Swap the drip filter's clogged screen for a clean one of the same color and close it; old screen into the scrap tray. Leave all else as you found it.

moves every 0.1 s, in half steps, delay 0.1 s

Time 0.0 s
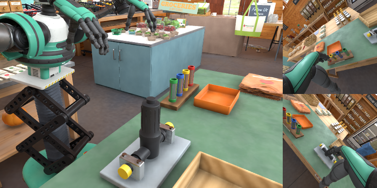C525 R459533404500600500596500471096t515488623i521606624m504606625r487607622l472604602e358517396 L498532492500600500404500527096t515512623i521394624m504394625r487393622l472396602e472510580

hold
B502499500
B506495501
L502500499 B512490502
B518485502
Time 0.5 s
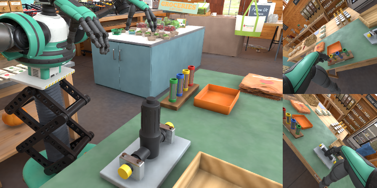C525 R462533401501600499596499472096t515488623i521606624m504606625r487607622l472604602e360517393 L500532489500600500404500527096t515512623i521394624m504394625r487393622l472396602e474510577

B524480503
B529476504
R501500497 B533474504
B536472504
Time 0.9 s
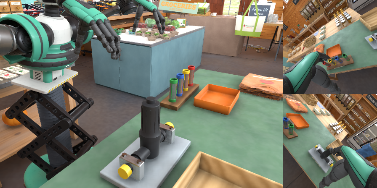C525 R473533388500600500596500473096t515488623i521606624m504606625r487607622l472604602e371517380 L511532476500600500403500526096t515512623i521394624m504394625r487393622l472396602e482510565

B538469505
B538468505
B538469505
B538470504
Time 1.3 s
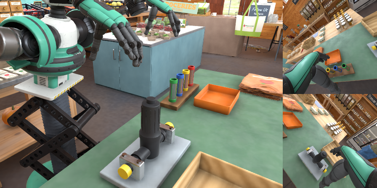C525 R488533371500600500597500474096t515488623i521606624m504606625r487607622l472604602e385517363 L524532460500600500403500524096t515512623i521394624m504394625r487393622l472396602e494510549

B536471504
B532474504
B528477504
B523481503
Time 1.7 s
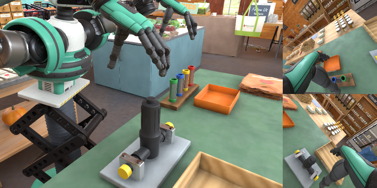C525 R499533359500600500597500475096t515488623i521606624m504606625r487607622l472604602e398517348 L534532448500600500403500523096t515512623i521394624m504394625r487393622l472396602e504510536

B517486502
B511491501
B506495501
hold
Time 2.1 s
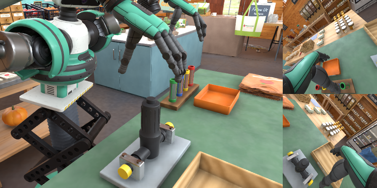C525 R503533354500600500597500476096t515488623i521606624m504606625r487607622l472604602e402517342 L538532443500600500403500523096t515512623i521394624m504394625r487393622l472396602e508510531

hold
hold
hold
hold
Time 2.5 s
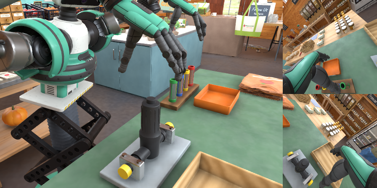C525 R503533355500600500597500476096t515488623i521606624m504606625r487607622l472604602e402517342 L538532444500600500403500523096t515512623i521394624m504394625r487393622l472396602e508510531

hold
Ri501500500r500495501
Rm501500500r500472499l501485506
Ri502500500m502500500r501440477l505454502
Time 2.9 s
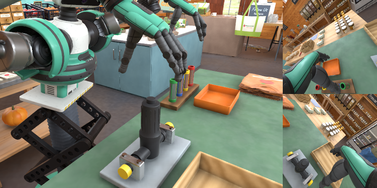C525 R503533355500600500597500476096t515488623i522605624m504606625r487597623l472601604e402517342 L538532444500600500403500523096t515512623i521394624m504394625r487393622l472396602e508510531

Rr502442452l507437477
Rr505468448l506454454
Rr502493469l504483460
Rl501499481
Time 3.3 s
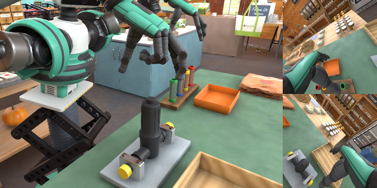C525 R503533355500600500597500476096t515488623i523606624m506606625r490540568l478538565e402517342 L538532444500600500403500523096t515512623i521394624m504394625r487393622l472396602e508510531

Rr500500498l500501494
Rr500500498l501500496
Rl500501497 Li501500500r500505501
Lm501500500r500528499l501515506
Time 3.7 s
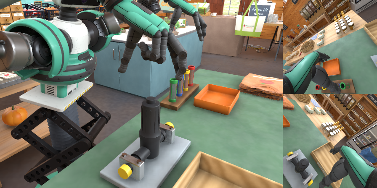C525 R503533355500600500597500476096t515488623i523606624m506606625r490540566l479539560e402517342 L538532444500600500403500523096t515512623i522394624m504394625r488397622l472396602e508510531

Li502500500m502500500r501560477l505546502
Lr502558452l507563477
Lr505533448l506546454
Lr502507469l504518458
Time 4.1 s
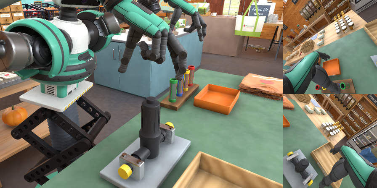C525 R503533355500600500597500476096t515488623i523606624m506606625r490540566l478539560e402517342 L538532444500600500403500523096t515512623i523394624m506394625r490460572l478463572e508510531

Ll500500480
Lr500500497l501500496
R499500503500508500500t500504501i500493501m500496500 L510504502t500496501i501507501m500504500l501499497
R501502511500526500500t500510501i500487501m500490500 L533514505500502500500t500490501i501513501m500510500
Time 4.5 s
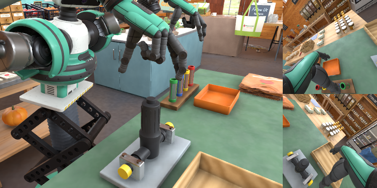C525 R503533355500600500596500473096t515489623i523603625m506605625r490540566l478539560e402517342 L538532444500600500403500523096t515511623i523396625m506395625r490460567l479462561e508511531

R502506519500544500500t500511501i501488501m500488500 L561524507500504500500t500489501i500514501m500512500
R504508527500562500500t500506500i501496500m500490500 L585534512500506500500t500487500i500512500m500512500
R503510531499576503500t500505500i500498500 L587534513500506500500t500488500i500504500m500512500
R502510532499580503500t500507501i500497500 L569528510499504498500t500494500i500504500m500505500
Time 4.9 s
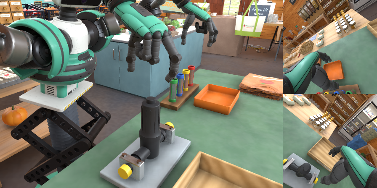C525 R504535360500600500576500435078t515499624i524593626m506593625r490540566l478539560e404501349 L554539446499600501404499526070t515496624i524412626m506410625r490460566l479461559e510516531

R503510531500580500500t500502500i500500499 L543518507t500496500m500504500e502508504
R503512530502580499500t500506500i500498500m500497500e564432552 L519508502499502498500t500494500i500503500r500500499
R503514530502580499500t500499500i500501500m500499500e578464530 L506500499t500499500i500500499r500499500
R502518528500580500500e584480525 Li500501500
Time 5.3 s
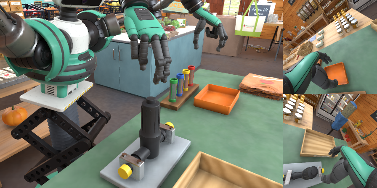C525 R504539367500600500517500402072t515504625i524591625m506590625r490540566l478539560e418486359 L560541447500600500404500528061t515490624i524415625m506414625r490460566l479461559e510517531

R503528525501580502500e584488525 Lt500502500
R505536524501580502500e582496524
R503544521500572500500e574510512
R501546511500554500500e553514504
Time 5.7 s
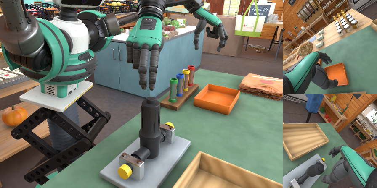C525 R505546372500600500467500406074t515502625i524592625m506591625r490540566l478539560e435486364 L561541447500600500404500528062t515492624i524415626m506414625r490459566l479461559e511517531

R499538503500536500500e533510505
R498522501500518500500 L497500499
R498506501502506499500
R500500500
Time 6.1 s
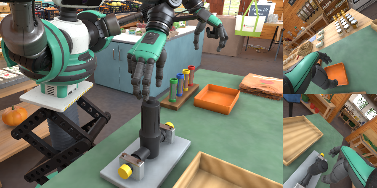C525 R505552373500600500451500413074t515502625i524592625m506591625r490540566l478539560e439487365 L560542447500600500404500528062t515492624i524415626m506414625r490459566l479461559e511517531

R500500500
hold
hold
R500510500500508500500t500503500i500496500m501496500
R500522500500516500500i500495500m501495500
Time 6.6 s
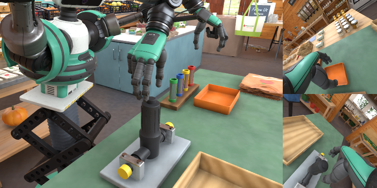C525 R505553373500600500448500415071t515504625i524589625m506589625r490540566l478539560e440487365 L560541447500600500404500528062t515492624i524415626m506414625r490459566l479461559e511517531

R502532499500520500500i500495500m500495500
R502536499500522500500t500503500i500495500m500495500
R500538500500520500500i500495500m500495500
R500536500500516500500t500503500i500495500m500495500
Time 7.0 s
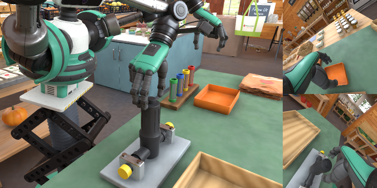C525 R505560372500600500437500423062t515506625i524584625m506583625r490540566l478539560e445489365 L560542447500600500404500528062t515492624i524415626m506414625r490459566l479461559e511517531

R499534498500514500500t500503500i500495500m500495500e517516494
R500530500500512500500t500503500i500495500m500495500e516518491
R500518500t500503500i500495500m500495500
Rt500504500i500495500m500495500
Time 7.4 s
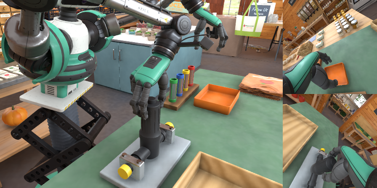C525 R505567372500600500431500428053t515510625i524578625m506577625r490540566l478539560e448492364 L560541447500600500404500528062t515492624i524415626m506414625r490459566l479461559e511517531

Rt500504500i500495500m500499500
Rt500504500i500495500m500501500
Rt500505500i499500500
Rt500505500i500501500
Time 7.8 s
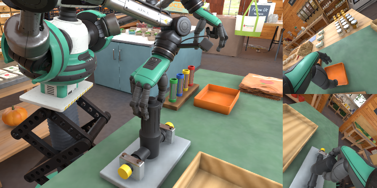C525 R505567372500600500431500428046t515515625i524575626m506577626r490540566l478539560e447492364 L560541447500600500404500528062t515492624i524415626m506414625r490459566l479461559e511517531

Rt500505500
Rt500505500
Rt500501500i500499500m500499500
R500500500500494500500t501514497i499492498m500493498r500500499l501500499
R500500500500488500500t502527493i498485497m499486496r500500497l501500497e497508488
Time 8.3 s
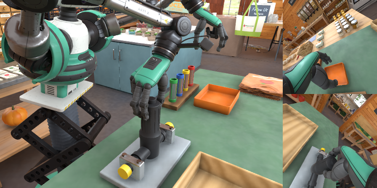C525 R505567372500600500433500426041t516520625i524575625m506576625r490540565l479539559e447492364 L560541447500600500404500528062t515492624i524415626m506414625r490459566l479461559e511517531

R500500500500476500500t503537487i498480495m499482494e493516479
R500498500500464500500t502535488r500500497l501500497
R498498501500448500500t501536487i498479495m500482494r500500497l501500498
R500498500500432500500t497535487m501483495r500500497l500500498
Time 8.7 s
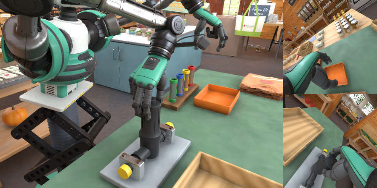C525 R505567373500600500453500412039t521521624i523575625m505574625r490540562l479539556e444494360 L560542447500600500404500528062t515492624i524415626m506414625r490459566l479461559e511517531

R502498499499412498500i499479495r500500497l500500498e445510466
R500498500499398498500
R500500500500392500500t496536487i499480495r500501497l500501498
R498500501500390500500
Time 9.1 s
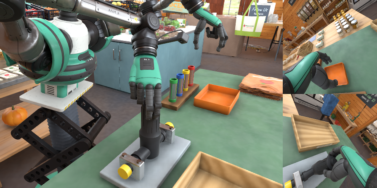C525 R505566373500600500524500403039t515520624i524573625m506575625r491540559l479540554e429498351 L560542447500600500404500528062t515492624i524415626m506414625r490459566l479461559e511517531

R498500501500390500500
R497502499500392500500t502537487i498483495r499501499l500501498
R497502499502392499500
R497504499502392499500
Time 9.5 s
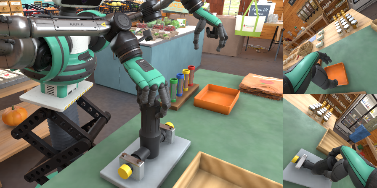C525 R505566373499600500588500452039t513520624i525573625m506575625r490541557l478541551e410521340 L560541447500600500404500528062t515492624i524415626m506414625r490459566l479461559e511517531

R497504499502392499500t504537487i497483496r500501499
R499504498502392499500
R501506497502392499500
R501506497503394501500
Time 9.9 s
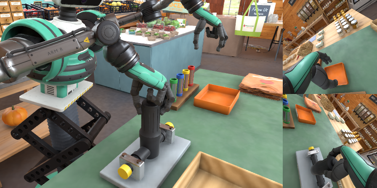C525 R504566373500600499595500531039t514520624i524573625m506575625r490542556l478541551e405539338 L560541447500600500404500528062t515492624i524415626m506414625r490459566l479461559e511517531

R500506496503396501500e524428500
R502506495503398501500
R502504495501396502500
R502504495501394502500
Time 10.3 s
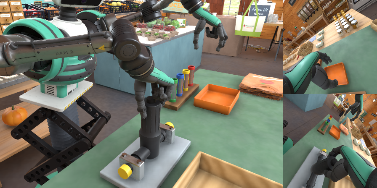C525 R504566372500600498536501593039t515521624i524574625m506575625r490542556l478541551e414521339 L560541447500600500404500528062t515492624i524415626m506414625r490459566l479461559e511517531

R503504497503392501500
R503504497503392501500
R503502497501392502500
R504502498499392503500
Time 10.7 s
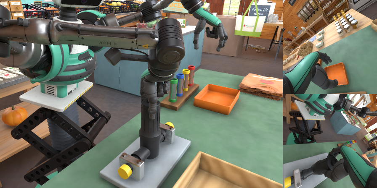C525 R505566372501600500466501594039t515521624i524574625m506576625r490542556l478541551e434512345 L560541447500600500404500528062t515492624i524415626m506414625r490459566l479461559e511517531

R504502500499392503500t503536488i498481495m500481494r500501499
R503502501499394503500
R503502501499428503500
R503502501499472503500
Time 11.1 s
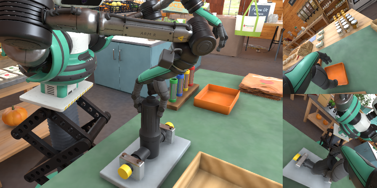C525 R505566372500600500412500547039t515521624i525574625m507576625r490543556l478541551e448509352 L560541447500600500404500528062t515492624i524415626m506414625r490459566l479461559e511517531

R500502500
hold
Rt503531490i497484496m499484495
R500502500500500500500t501514497i499493499m500493498
Rt500499500i500501500m500500501
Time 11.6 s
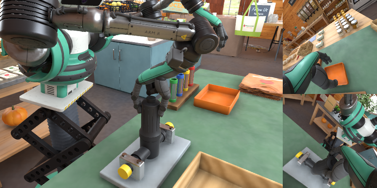C525 R505566372501600500411501546040t515520624i525574625m507576625r490543556l478541551e448509352 L560541447500600500404500528062t515492624i524415626m506414625r490459566l479461559e511517531

Rt500499500m500501500
Rt500499500i500502500m500502500
R501502502501514502500t500499500i500502500
R499502503501530502500t500496500i500504500m500504500r500500501
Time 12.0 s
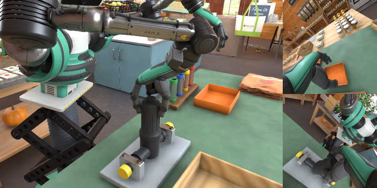C525 R505566372500600500413500550045t515518624i525577625m507578626r490543556l478541551e448509352 L560542447500600500404500528062t515492624i524415626m506414625r490459566l479461559e511517531

R497500503500562500500t500493500i499507500m500506500r500499502l501498503
R499500503500596500500t500495500i499504500m500504500r500498506l500498505
R500500500500612500500t500498500i499501500m499500500r500499504l500499504
R499500498502616499500m500497500r500499507l500500502
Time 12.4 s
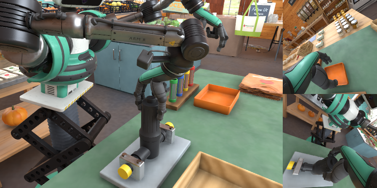C525 R505567372500600499470501595055t514512624i524581625m506582626r490541561l478540555e436512346 L560541447500600500404500528062t515492624i524415626m506414625r490459566l479461559e511517531

R498498501502618499500l500500502
R499498503502618499500t501501500i500499500
R501500502502614499500r500500502
R501500502502608499500l501500502
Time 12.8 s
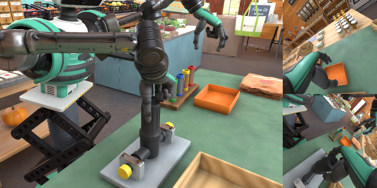C525 R505567372500600499545501589053t515513624i524581625m507580626r490540565l478539557e414522339 L560541447500600500404500528062t515492624i524415626m506414625r490459566l479461559e511517531

R502498504500604500500
R503498505500602500500
R502498504500602500500l500500501
R501498502500604500500
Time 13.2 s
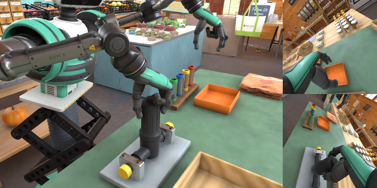C525 R505567372499600501597501523052t515513624i524580625m507580626r490540566l479539559e405538338 L560541447500600500404500528062t515492624i524415626m506414625r490459566l479461559e511517531

R500496500498606501500l500500501
R499496498498606501500
R499498498498608501500
R499498498498612501500
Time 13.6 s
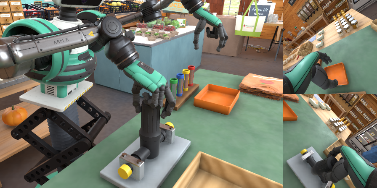C525 R505567372500600501589501454052t515513624i524580625m507580626r490540566l479539559e409523339 L560541447500600500404500528062t515492624i524415626m506414625r490459566l479461559e511517531

R499496498498614501500
R500498500498616501500
R500498500498618501500
R500498500498618501500
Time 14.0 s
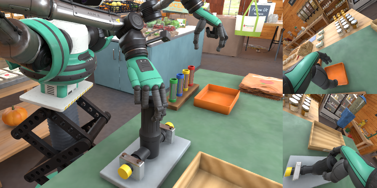C525 R505567372500600500522500402052t515513624i524580625m507580626r490540566l479539559e429496353 L560541447500600500404500528062t515492624i524415626m506414625r490459566l479461559e511517531

R500498500501616502500
R498498501501616502500
R498498501501612502500
R500500500501574502500
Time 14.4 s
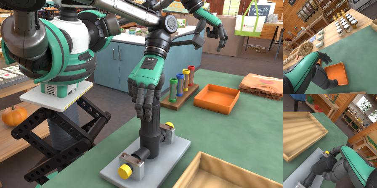C525 R505567372500600499440499420052t515513624i524580625m507580626r490540566l479539559e446492364 L560541447500600500404500528062t515492624i524415626m506414625r490459566l479461559e511517531

Re513508499
R497498499502504499500
R497498499
Rt500502500i500498500m499497500
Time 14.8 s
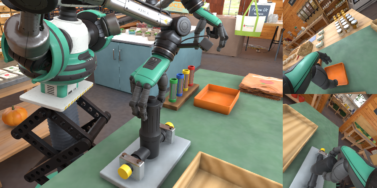C525 R505566372500600500431500428052t515513624i524580625m507580626r490540566l479539559e447492363 L560541447500600500404500528062t515492624i524415626m506414625r490459566l479461559e510517531

Rt500505500i500495500m499494500
Ri500495500
R500500500500498500500t500504500i500495500m500494500
Rt500499500i500495500m500499500
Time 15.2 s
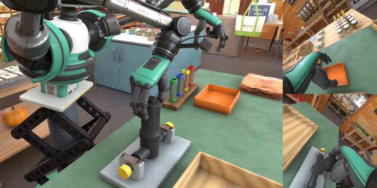C525 R505567372500600500431500427044t515516624i524576626m506575626r490540566l479539559e447493363 L560542447500600500404500528062t515492624i524415626m506414625r490459566l479461559e510517531

R498498501500496500500t500504500i500498500m500497499
R500500500500494500500t501519497i499492499m500491497r500500498l500500498
R500500500500482500500t502533492i498486497m500485495r500500497
R500498500500466500500t503537488i498482495m500483494l501500497
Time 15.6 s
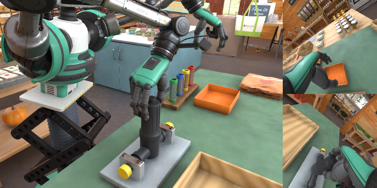C525 R505567372500600500439500420040t516519624i524574626m506574625r490540564l479539558e446492363 L560542447500600500404500528062t515492624i524415626m506414625r490459566l479461559e510517531

R499498498500434500500r500500497
R499498498500404500500t503537487i498480494m500480493r500500497l501501498
R499498498499388498500i498480495l500500498
R502498499499386498500r500500497l500500498e411538442
